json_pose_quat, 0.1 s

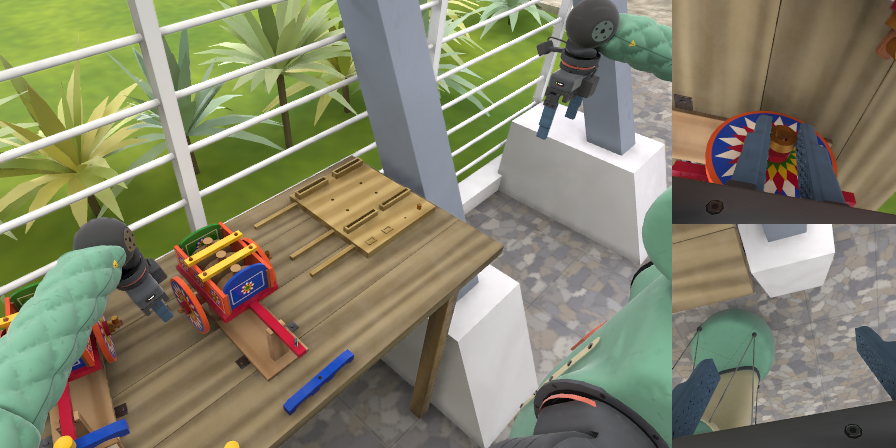R 449 -439 302, 0 0 -100, 0 -100 0, 110. L 748 383 95, 0 -21 -98, 100 0 0, 21. Base. Camera 103 526 833, 54 -50 -67, -68 -73 0
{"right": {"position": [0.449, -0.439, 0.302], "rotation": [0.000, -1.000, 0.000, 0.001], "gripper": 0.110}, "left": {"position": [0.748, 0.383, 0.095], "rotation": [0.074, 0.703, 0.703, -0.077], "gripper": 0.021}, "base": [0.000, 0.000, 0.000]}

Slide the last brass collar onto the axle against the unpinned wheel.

{"right": {"position": [0.450, -0.439, 0.302]}, "left": {"position": [0.749, 0.374, 0.078], "gripper": 0.000}}
